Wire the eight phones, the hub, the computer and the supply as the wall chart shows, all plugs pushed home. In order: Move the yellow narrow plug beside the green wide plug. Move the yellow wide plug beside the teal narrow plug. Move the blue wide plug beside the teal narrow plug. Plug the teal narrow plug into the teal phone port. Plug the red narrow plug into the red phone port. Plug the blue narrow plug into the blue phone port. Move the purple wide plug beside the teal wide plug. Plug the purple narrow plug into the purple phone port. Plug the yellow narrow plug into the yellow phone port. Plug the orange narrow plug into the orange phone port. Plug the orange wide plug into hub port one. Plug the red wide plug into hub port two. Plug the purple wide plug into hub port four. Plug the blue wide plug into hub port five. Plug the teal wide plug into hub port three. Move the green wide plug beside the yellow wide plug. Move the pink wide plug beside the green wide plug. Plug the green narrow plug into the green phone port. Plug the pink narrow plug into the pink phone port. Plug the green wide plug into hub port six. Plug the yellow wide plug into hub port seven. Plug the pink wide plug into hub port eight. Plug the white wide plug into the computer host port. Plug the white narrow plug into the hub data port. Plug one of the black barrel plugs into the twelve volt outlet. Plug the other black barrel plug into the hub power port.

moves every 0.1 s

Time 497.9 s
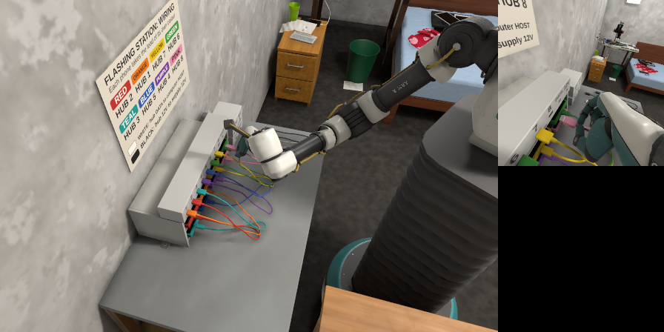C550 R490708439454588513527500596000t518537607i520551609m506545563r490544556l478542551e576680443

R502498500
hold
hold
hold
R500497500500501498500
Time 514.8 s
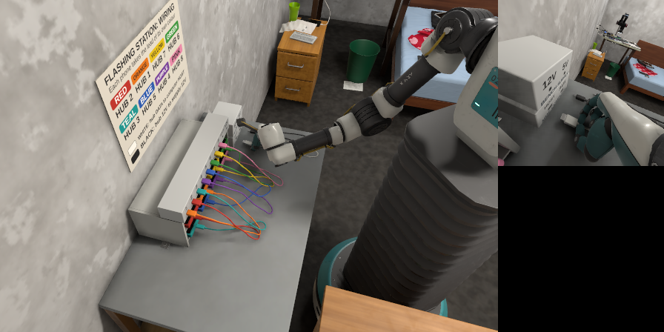C550 R502744478466593510528500596000t518538607i520553608m507545563r490543556l478542551e591687454

Rt499491502i497512500m500500507r500498508l500498507
Rt500491502i498511501m500500506l500499505
Rt500496500m500500502r500500504l500500503
Ri500501500m500500502
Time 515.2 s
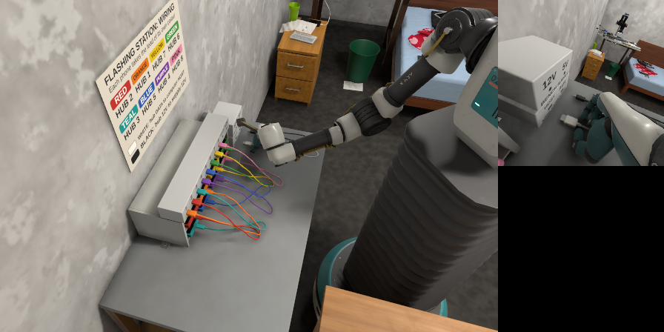C550 R502744478466593510528500596010t518529608i517565608m507544572r490541564l479539559e591687454

Rt500500499m500500501
hold
Rm500499501
hold
R501498499501500501500
R501497499501500503500
R502497499501500503500
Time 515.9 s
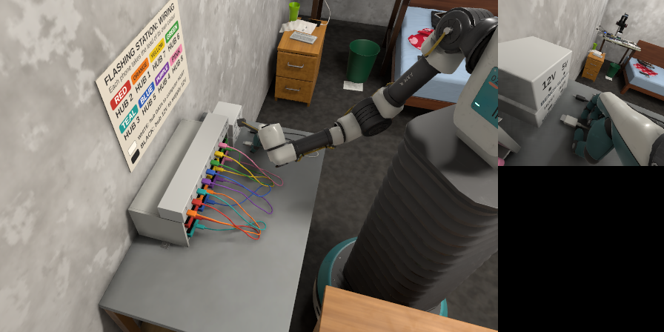C550 R502744478464593511528500596010t518529607i518565608m507543574r490540566l479539559e592687454

R502497499501500503500
R502498499501500503500
R502497499501500503500
R502497499501500503500
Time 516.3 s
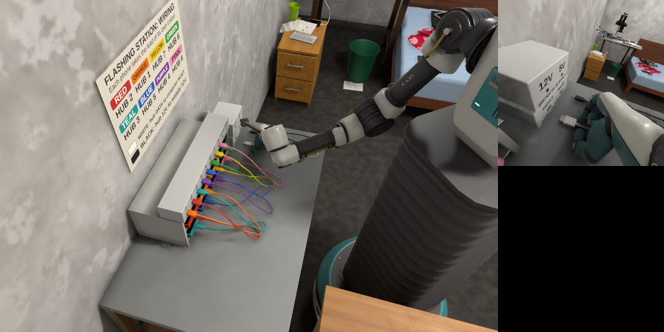C550 R502744478461591512528500596010t518529607i518565608m507543574r490540566l479539559e594688454

R502497499500500503500
R502498500500500503500
R501497500501500502500
hold
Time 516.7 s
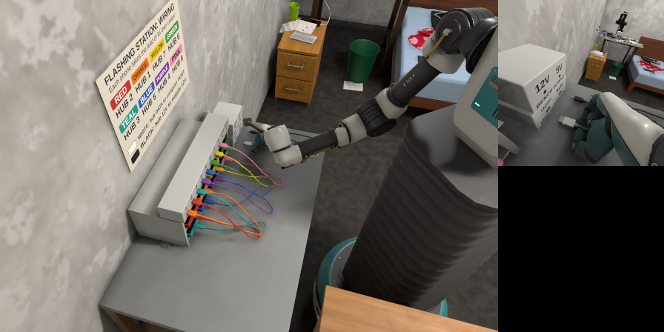C550 R503743478457589513528500596010t518529607i518565608m507543574r490540566l479539559e596688455

hold
hold
R500498499500499502500
R500498499501499504500
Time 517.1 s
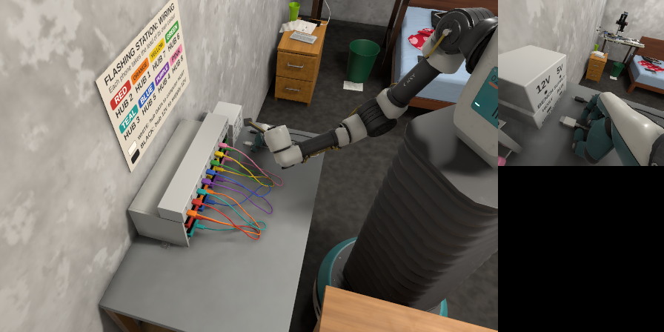C550 R502743478455588513527500596010t518529607i518565608m507543574r490540566l479539559e596688455

R501499500501499506500
R501501499501498506500
R500504499501499504500
R500505499501500502500
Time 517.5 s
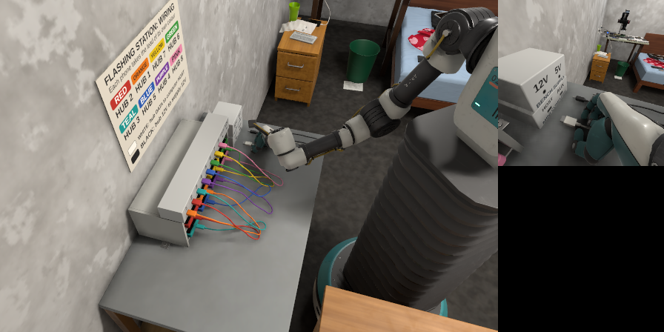C550 R502744478449585513526500597010t518529607i518565608m507543574r490540566l479539559e598689455

R500503500
hold
hold
R501501500t500505500i501495500
R501502500
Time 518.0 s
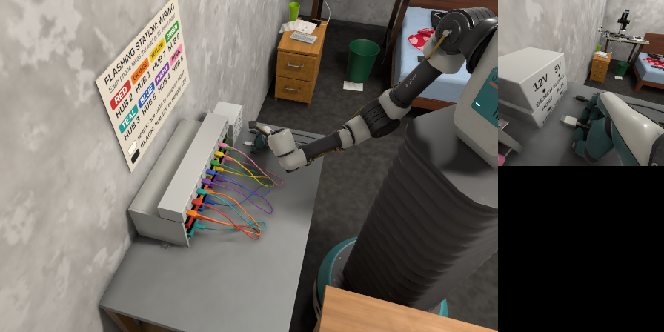C550 R502744478449585514526500597007t518531606i518562608m507543574r490540566l479539559e598689455

Ri500495500
Ri500495500
hold
R501502499t499502500i500496500
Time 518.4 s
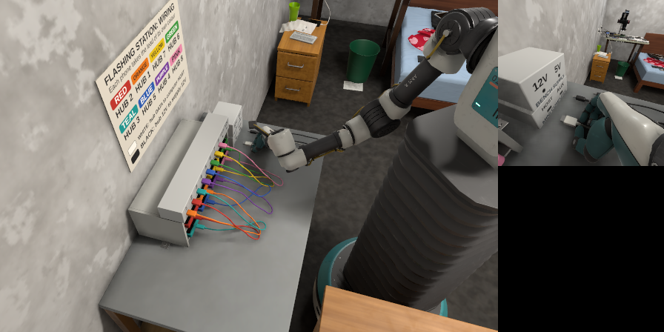C550 R502745478449585514526500597001t518534606i519557607m507543574r490540566l479539559e598689455

Rt499503500i500496500
Ri500496500
Rt499503500i500496500
Rt499503500
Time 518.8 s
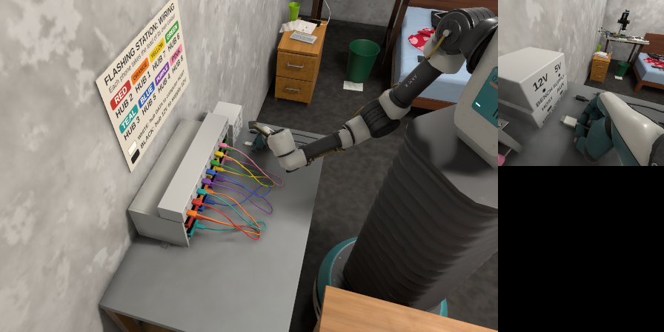C550 R502745478449585514526500597000t518537606i519553607m507543574r490540566l479539559e598689454

Rt499500501i500501501
Rt500503498i501496498m500500499r500500499l500500499
Rm500500498r500500498
Rl500500498
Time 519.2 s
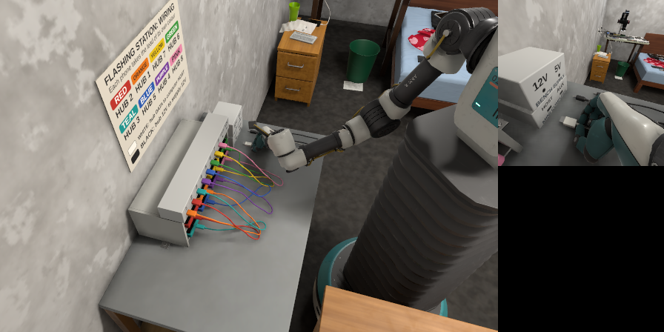C550 R502745478449585514526500597000t519537606i519552607m507543573r490540565l478539559e598689454

Rt499504498m500500498r500500498
hold
Rt500506498i501495498m500501498r500501498l501500499
hold
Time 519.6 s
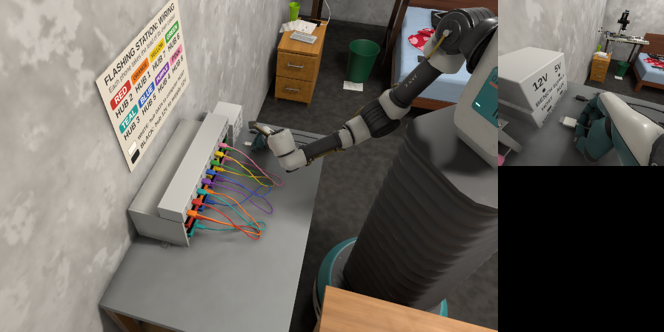C550 R502745478449585514526500597000t519537606i520552607m507543571r490540563l479539557e598689454

Rt500507497i501494497m500500498r500501498l500501498
Rt500508496i501493495
hold
R501501499500500500500t500509496i500491495m500500499
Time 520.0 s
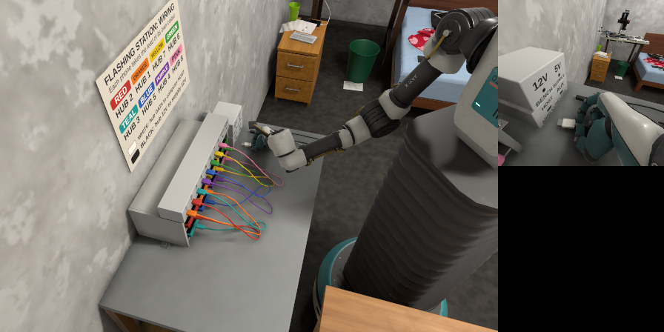C550 R502745478449585514526500597000t518538605i523552608m507543569r490541561l478540555e598689454

hold
Rt501509496i500490494m500500499r500500499l500500499
Rt501510495i502489493m500500499
Rt501511494r500500499
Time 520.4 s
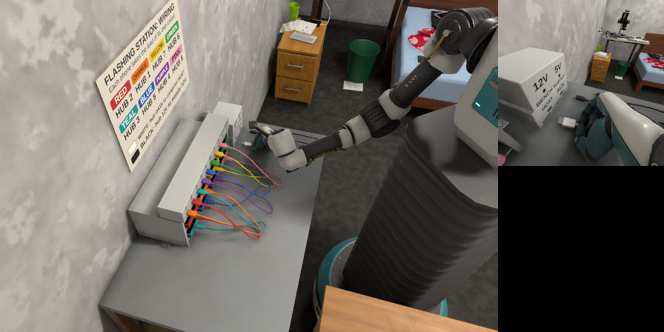C550 R502744478448584514526500597000t518538606i520552608m507544568r490541560l478540555e598689454

R501497499t501512494i502488492m500501499r500500499
R501493499
R503489500500502499500t502513493i502487491m500500498r499501499l501500499
R505489500499504498500t502510495m500500497r499501498l500501498
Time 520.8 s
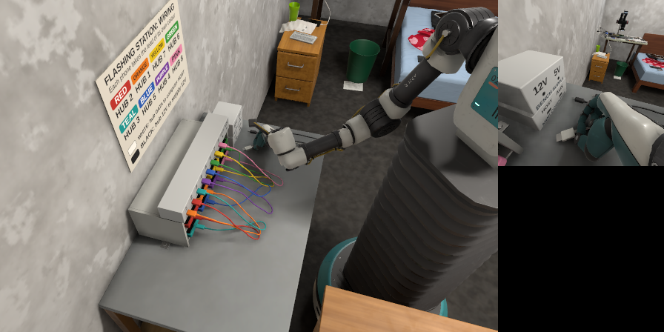C550 R503742478450585514527500596000t517541605i520549607m507544566r490542559l479540554e599689455

R501492502499504498500t502512494i502489492r500501498l500501498
R496496503500503498500t503514493i503487491m500501498r500501498l500501498
R495498502t503514492i503486490r500501498
R498498500i503488490
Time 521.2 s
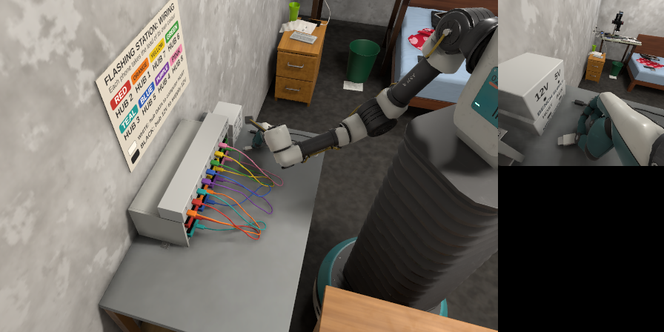C550 R502741479452586516531500595000t517541605i520549607m507545564r490543557l478542552e596688455

Ri503488491r500499500
Rt503512492i503489491m500500499r500500499
Rt502508495i502493494m500501497r500501498l500501498
Rt501503498i501497497
Rt501499500i501501500r500501498
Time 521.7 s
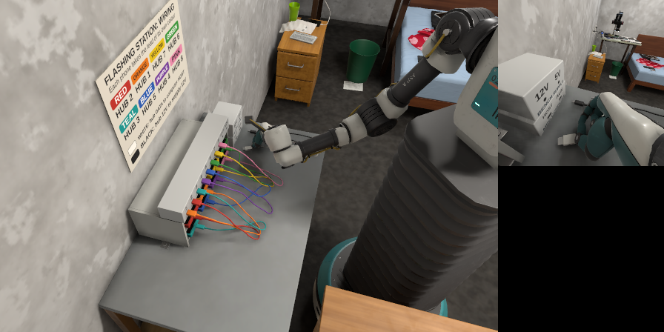C550 R502741479452586516531500595000t517541605i519550607m507546561r490543555l478543550e596688455

Rt501499500i501501500m500499502r500500501l501499501
Rm500498504r500499503l501498503
Rm500498505r500498504l501498504
Rt500503498i500496497m500499504r500499504
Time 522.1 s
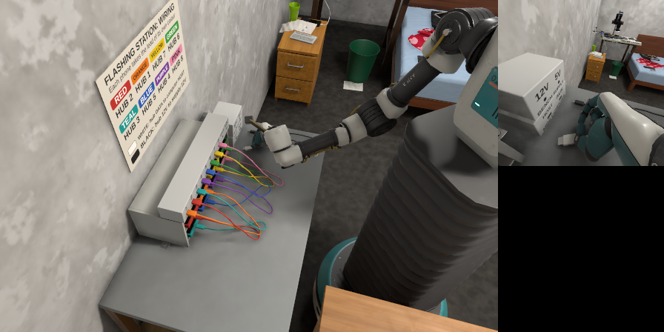C550 R502741479452586516531500595000t517540605i520552608m507544565r490542557l478541552e596688455

Rt502511493i502490492
Rt502513491i502488490r500500501
R501497498t502507495i502495495m500500502r500499501l500500501
R501496497500499500500t501495500i500507500m499501504r500498503l500499504
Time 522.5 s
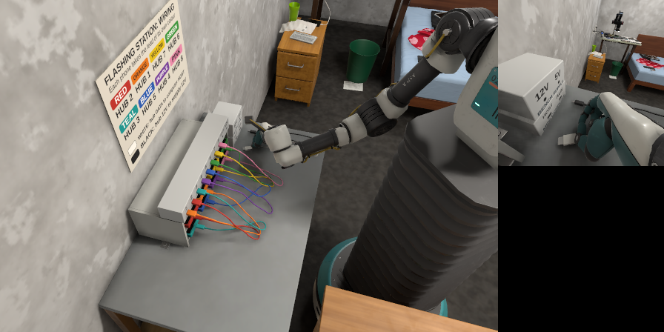C550 R502741479452586516531500595000t517541604i520551606m507544567r490542560l479540554e596688455

R501496496500495500500t500487501i498516502m499500506r500499505
R501497496500491500500t499485503i495516503m500500505l500500503
R501497496500487500500r500500502l500500502
R500497496500483500500t500497501i499503500r500500502
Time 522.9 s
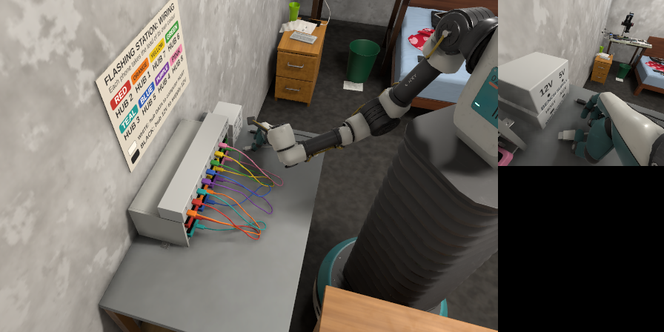C550 R502740477451587511522500598012t517528605i519566608m506544573r490540565l478540558e600689457

R500498495500481500500i499500500m500500501
R500498495500481500500t500501500
R500498496500483500500i500499500l501500501
R499498496500485501500i500499500
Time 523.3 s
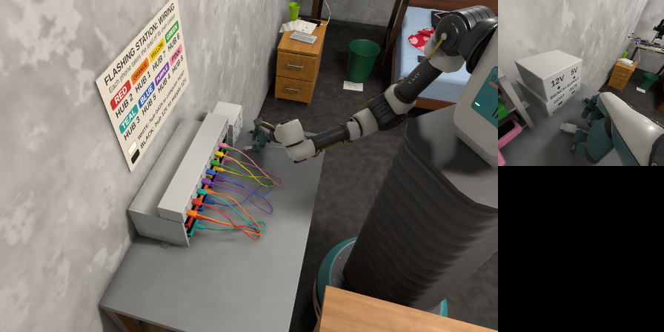C550 R501740475450587497493500600013t517527606i517567608m506544574r490540566l478539559e606690463

R499498496500489501500t500501501i500499500
R500498498500493500500i500499500
R501499499500496500500t500501500i500499500
R501499499
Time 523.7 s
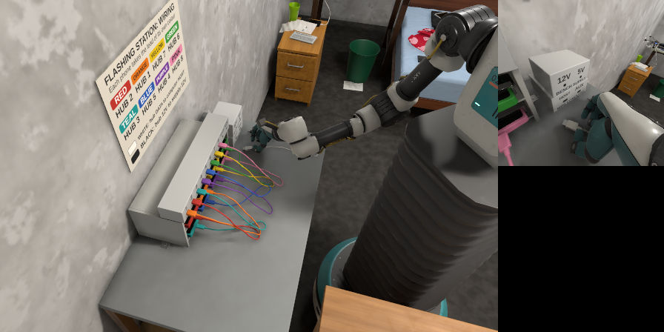C550 R501740474451587491481500598012t517528607i518566608m506544574r490540566l479539560e609689466

hold
hold
hold
R495504498
R490510497500501499500
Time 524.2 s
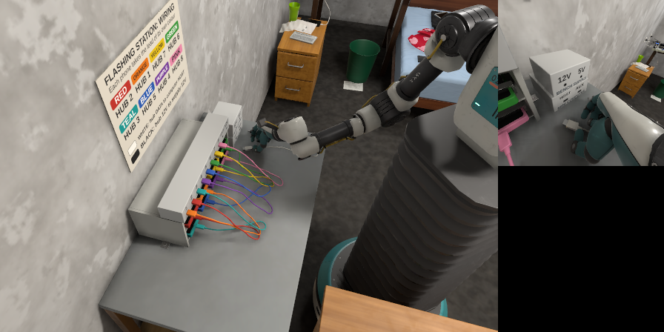C550 R501740474451586490481500598011t517529606i518565608m506544574r490540566l479539560e608689466

R492512498
R496509498
R499505499
hold
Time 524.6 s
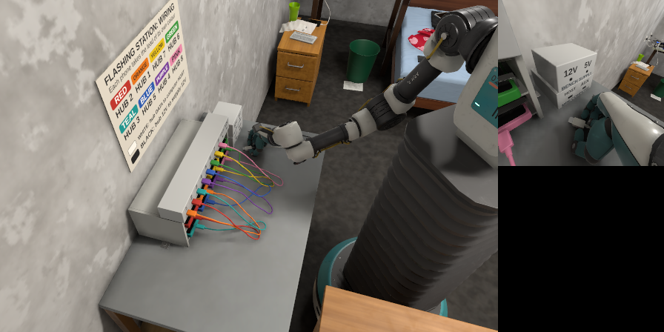C550 R498744473451587491481500598011t517529606i518565608m506544574r490540566l479539560e605689463

hold
R501501500t500504501i500495500
R502501500
Ri500495500
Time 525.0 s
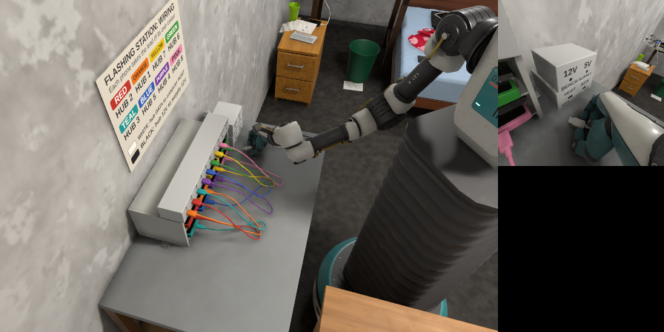C550 R498744473451587491481500598007t518531606i518562608m506544574r490540566l479539560e605689463

Rt500503500i501495500
Rt499499500i500499500
R501501500t500505497i501494497m500500498r500500498l500500499
Rt501513493i503488493m500500497r500500497l500500497
Rt502518490i504483489m500500497
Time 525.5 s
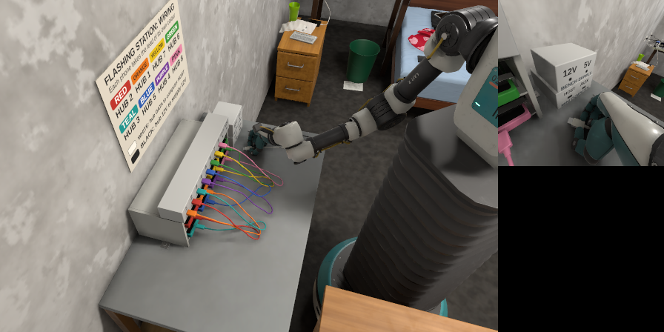C550 R498745473451587491481500598004t518532606i520559607m506544572r490540565l479539558e605689463

Rm500500497r500500497l501500497
Rt502519490i502481489m500500497r500500497
Rt501519489m500500497r500500497l500500498
Rm500500497r500500497l500500498
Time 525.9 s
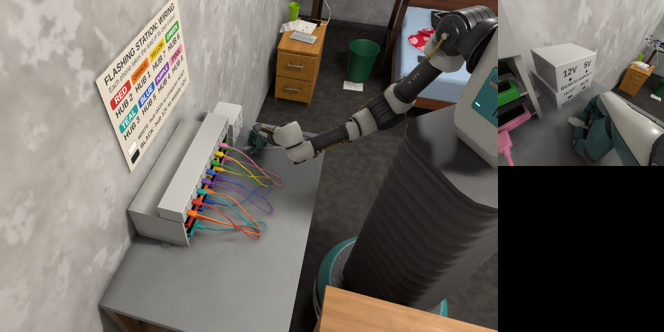C550 R498744473451587491481500598004t519533607i518559608m507544569r491540561l479540555e605689463

Rm500500497l500500498
Rt501520488i504482488m500500497r500501497l500501498
R501500499
R501496499m500501497l500501498
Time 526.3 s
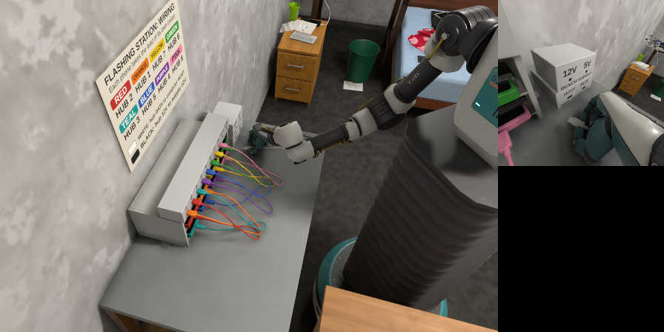C550 R498744473451587491481500598004t519533607i518559608m507544565r491541558l479540553e605689463

R501492500500501500500r499501499
R499490501500504500500t500518489i503483489r499501499l500501499
R499493502500508500500t500513492i503487492m500501499r499501498l500501499
R498496502500509500500t499508495i501491495l500501499
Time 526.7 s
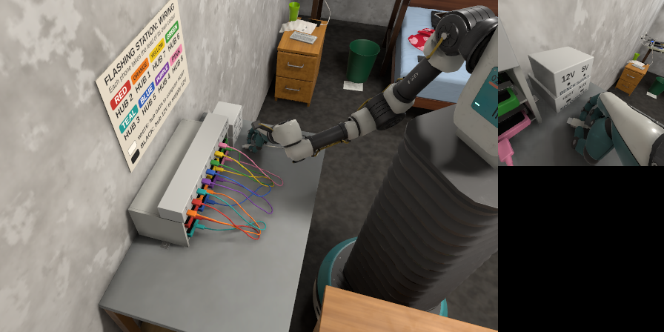C550 R498742474451587493487500599004t518533606i522559608m507545563r490542556l478542551e604689462

R499498503501510500500t500508496r500501499
R498497503501510500500
R499497503501510500500m500499500r500501500
R498497503501510500500
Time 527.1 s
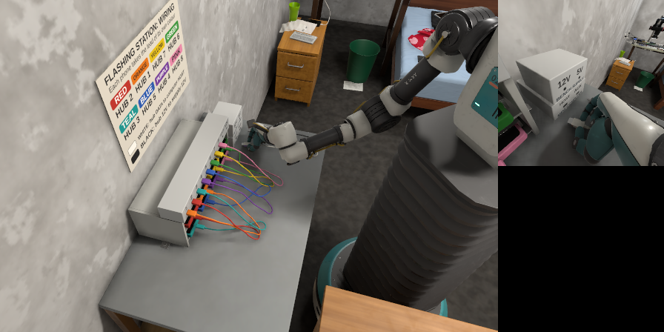C550 R497741476450587501502499600005t518533606i518560608m507546562r490543555l478542550e600689459

R499498503501510500500
R498497503500509500500
R499497503500509499500
R498496503501510499500
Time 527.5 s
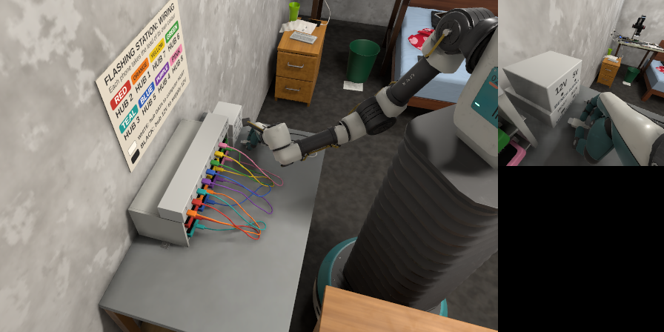C550 R496741478451587508514499599004t518533606i518559608m507545562r490543556l478542550e595688456

R499497503501510500500
R499497503501508500500
R500498502500506500500
hold
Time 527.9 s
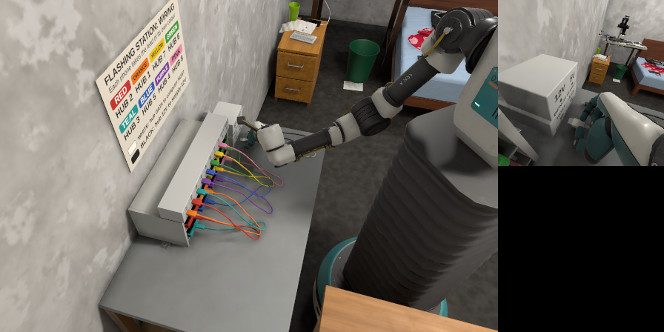C550 R496741480453587515527498596004t518533606i518559608m507545562r490543556l478542550e590686453

R500498499500501500500
hold
hold
hold
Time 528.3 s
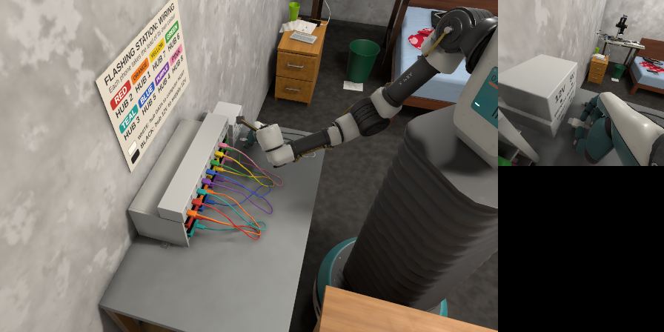C550 R495741480453587515528498596004t518533606i518559608m507545562r490543556l478542550e590686453

hold
hold
hold
R498498502502500500500
R494498503503501500500
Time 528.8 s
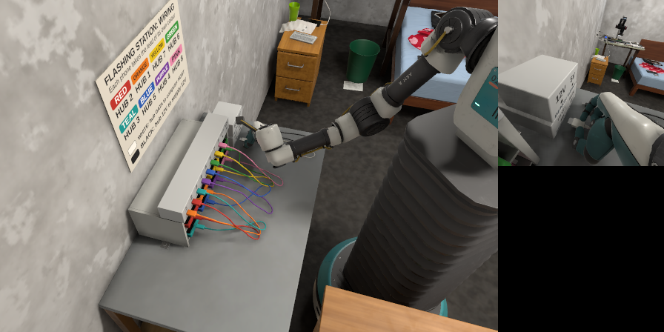C550 R495741480454587517528496596004t518533606i518559608m507545562r490543556l478542550e589686453

R492498503
R493498502501501500500
R496498502
R496498501501500500500
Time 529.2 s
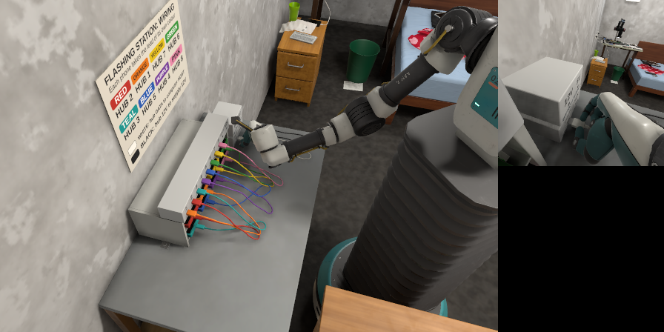C550 R492741482454587519529495595004t518533606i518559608m507545562r490543556l478542550e585684451

R497498501
R496497500t502509496i502490494
Rt503511495i503488493
Rt503513494i503486492
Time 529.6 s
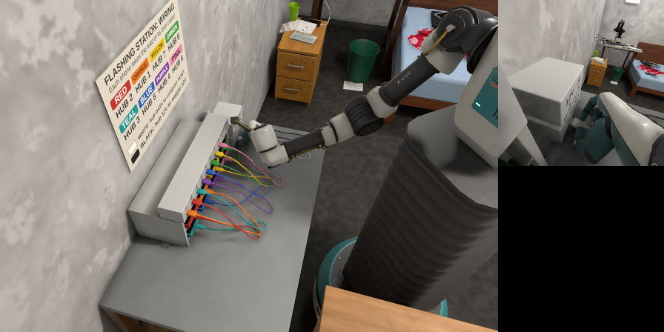C550 R492741482454587519529494595004t517533606i519559608m507545562r490543556l478542550e584684451

Rt503515492i502484490
Rt503517491i502483489
Rt504519490i504481488
R497498500
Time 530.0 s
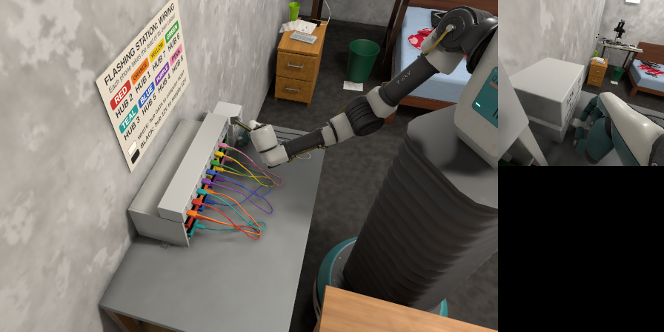C550 R491741482454587519529494595004t517533606i518559608m507545562r490543556l478542550e584684451

hold
R496498501
R494498502
R492497502
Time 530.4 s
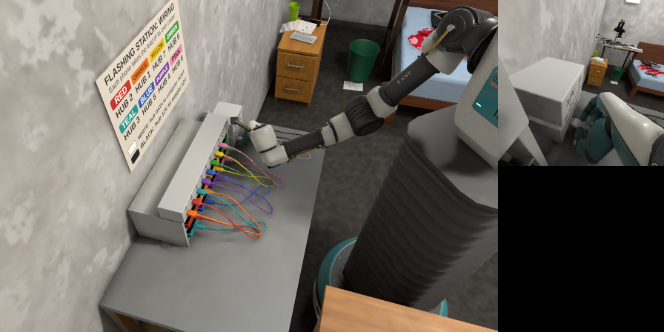C550 R491741482454587519529494595004t517533606i518559608m507545562r490543556l478542550e584683450

R491497502
R492497502
hold
hold
